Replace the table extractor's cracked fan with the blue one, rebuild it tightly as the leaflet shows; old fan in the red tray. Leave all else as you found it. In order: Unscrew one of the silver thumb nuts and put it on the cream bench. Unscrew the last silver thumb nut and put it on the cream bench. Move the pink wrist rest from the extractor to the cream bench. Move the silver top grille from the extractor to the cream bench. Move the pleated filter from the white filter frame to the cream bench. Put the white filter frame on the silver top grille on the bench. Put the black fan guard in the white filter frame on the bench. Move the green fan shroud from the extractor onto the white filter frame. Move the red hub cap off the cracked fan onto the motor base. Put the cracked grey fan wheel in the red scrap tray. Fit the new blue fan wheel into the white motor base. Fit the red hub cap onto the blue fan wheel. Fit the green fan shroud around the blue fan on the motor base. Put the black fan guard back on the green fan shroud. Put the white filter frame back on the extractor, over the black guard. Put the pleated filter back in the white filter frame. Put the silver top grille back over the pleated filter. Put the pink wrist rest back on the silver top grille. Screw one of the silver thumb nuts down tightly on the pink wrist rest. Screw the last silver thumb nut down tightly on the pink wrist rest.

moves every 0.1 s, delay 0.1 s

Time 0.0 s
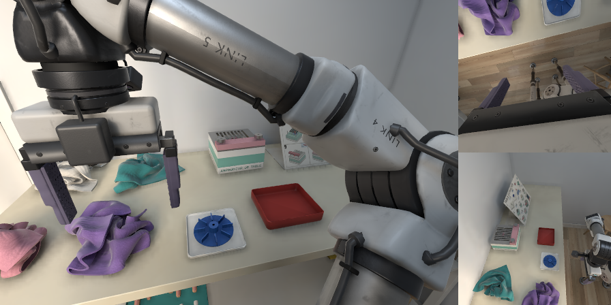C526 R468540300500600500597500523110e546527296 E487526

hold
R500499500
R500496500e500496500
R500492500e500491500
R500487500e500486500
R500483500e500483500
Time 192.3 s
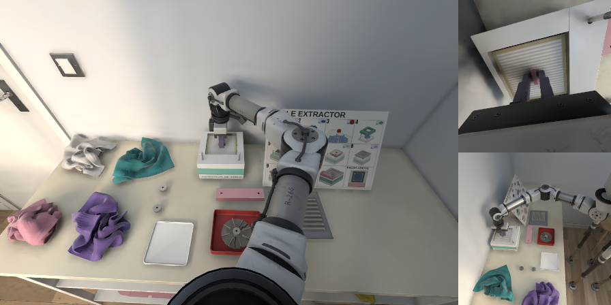C545 R494644409501600501498501400020e540577331 E502546

hold
R500490500
R501479499500501500500
R505472495502506500500
R510474488504512501500
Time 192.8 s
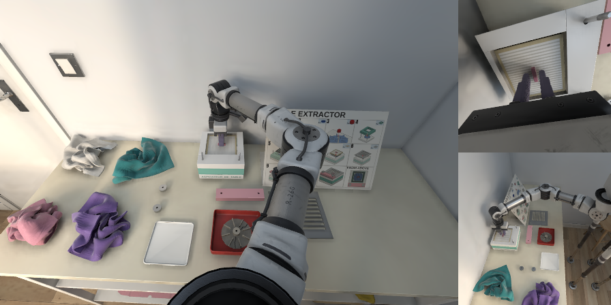C545 R494640408501600501498501400020e540575331 E502546

R520477477506519501500
R527479468507523502540e548487467
R532483462508526502540e551489460
R533487461508526503540e549493456
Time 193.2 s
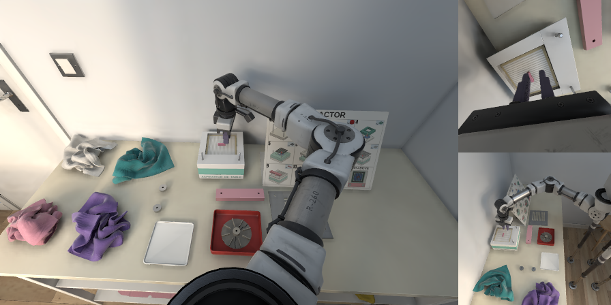C545 R501630400500600509474509404020e554569322 E502546

R534493460508526504540
R534498459508526505539
R534505459508526505500
R533510460508526506500
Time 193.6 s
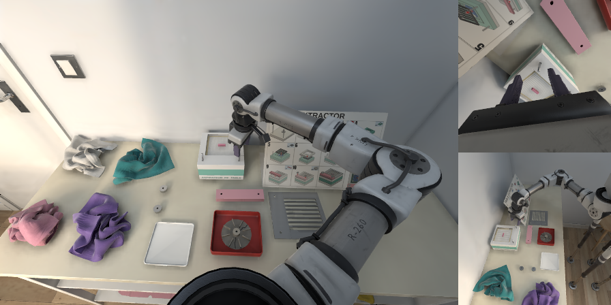C545 R515628384501598521441518421060e573568303 E502546

R531516462508525507500
R530520463508525508500
R529525465508525509500
R528528466508525509500
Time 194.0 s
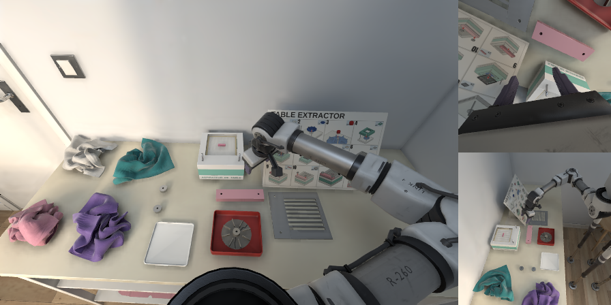C545 R529635366501594534413518454070e588575275 E502546

R527531468508524510500
R526532469509523511500
R524534471509522511500
R521534473507519509500
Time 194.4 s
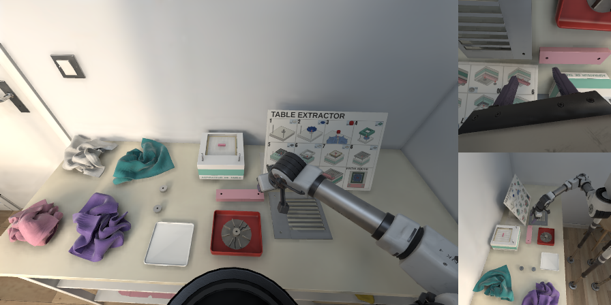C545 R540646354501590544402510483070e591585255 E502546

R515531481504512506500
R510525489
R505515495
R502506498
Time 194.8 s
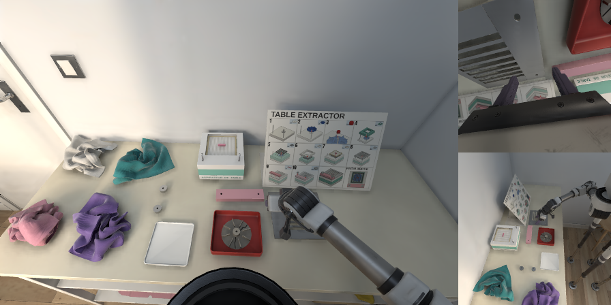C545 R546659346502587550400501502070e588598238 E502546

hold
hold
R500505499
R501511498
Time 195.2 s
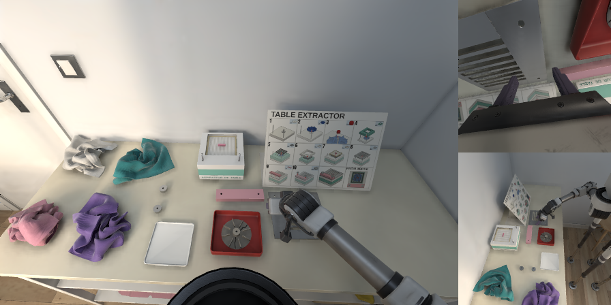C545 R547661345502587549400501502070e588598237 E502546

R501514499
R500512500
R499508500
R500503500
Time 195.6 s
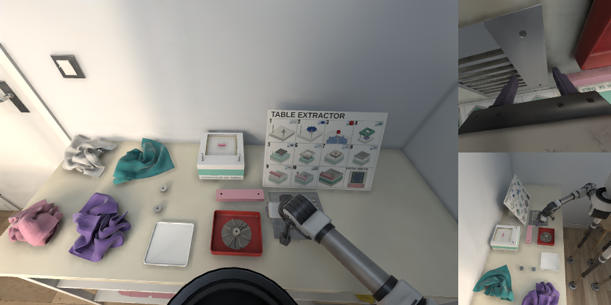C545 R547666345502587549400501502070e587601237 E502546

hold
R500500500500500500474
hold
R500500500
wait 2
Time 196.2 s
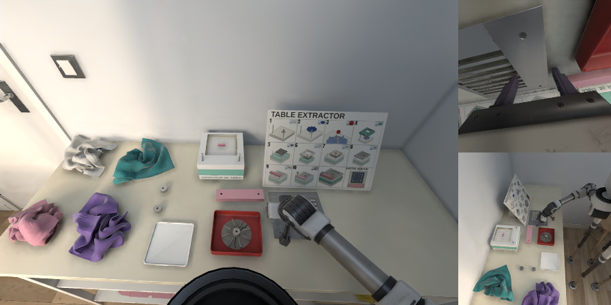C545 R547666345502587549400502502061e587601237 E502546

hold
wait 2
R500493500
R500483500
R501466500
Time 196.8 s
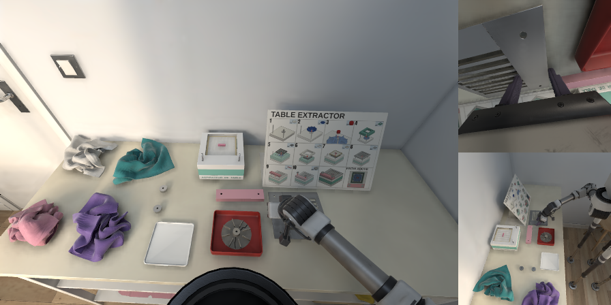C545 R547666345502587549400501502054e587601237 E502546

R501453499
R501447499
R499449499499498499500
R490456499497491498500
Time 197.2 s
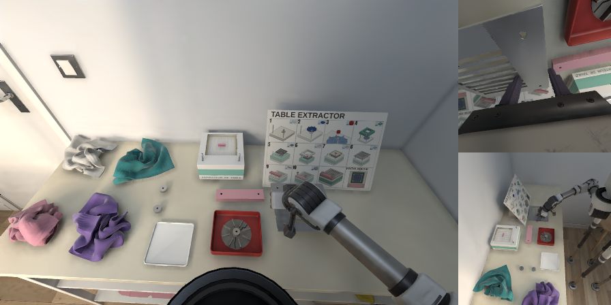C545 R547649344502587549400501502054e589591237 E502546

R479464498495484497500
R464469499494478497500
R455470500494475497500
R450472503494472498500
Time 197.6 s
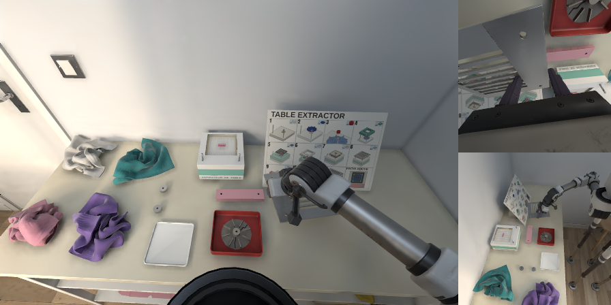C545 R536631344494590542403504478054e591575247 E502546

R449473507494471498500
R449475514495470500500
R451476520497468501500e489495559
R454478527498467502500e488503557
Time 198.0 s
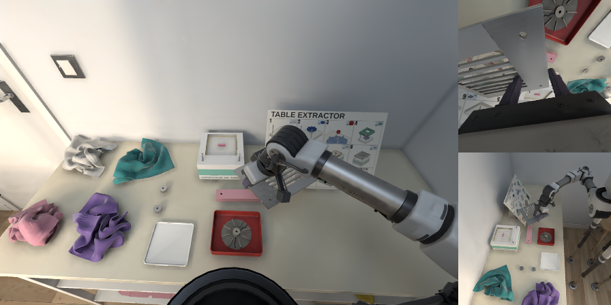C545 R518621347482593531417502445054e590569263 E502546

R458480533500467503500
R463486540501468505500
R469493545502469505500
R476504546503472506500
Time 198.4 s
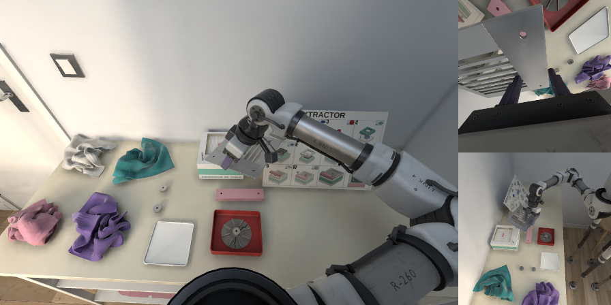C545 R500613360466593517451498413054e583571287 E502546

R482515545504475506500
R488526542504477507500
R492533539504480506500
R496532529503488504500
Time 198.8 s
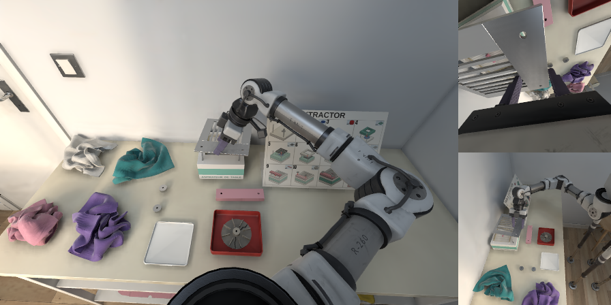C545 R492618378453588504487498401054e572580305 E502546

R499525518
R501513508
hold
hold
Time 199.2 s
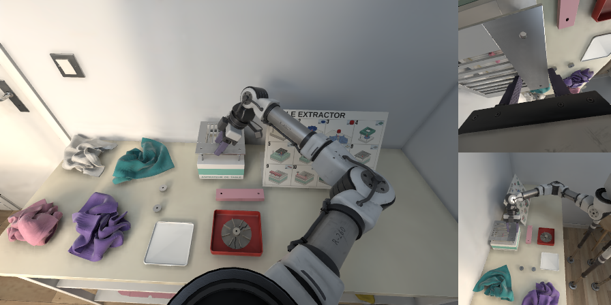C545 R490628387450587500498499400054e567587310 E502546

hold
R501504500501500500500
R501509499
R500512499
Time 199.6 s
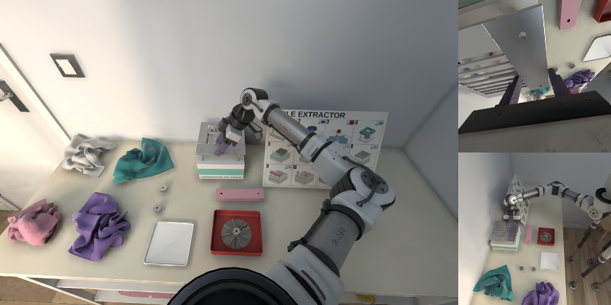C545 R491629387450587501498500400054e567587310 E502546

R500512500
R501513500
R501513500
R500508500
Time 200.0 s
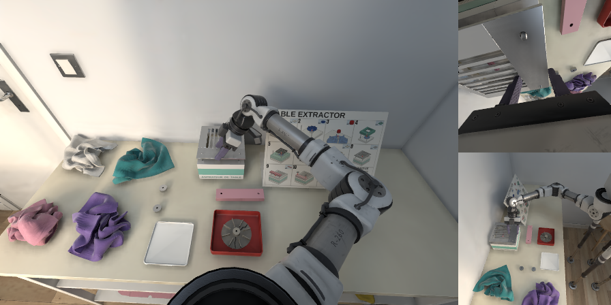C545 R491635387450587501498500400054e567590310 E502546

hold
hold
R500503501501500500500
R499501501
R499501500
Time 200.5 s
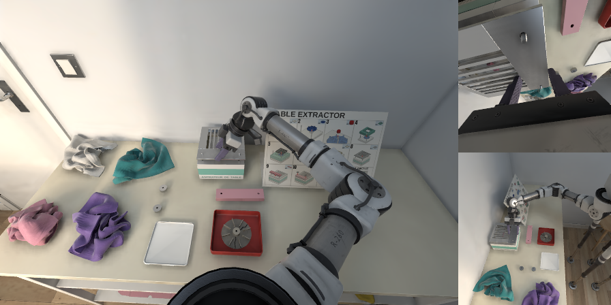C545 R491635387450587501498501400054e567591310 E502546

hold
R500500499
R502498499
hold
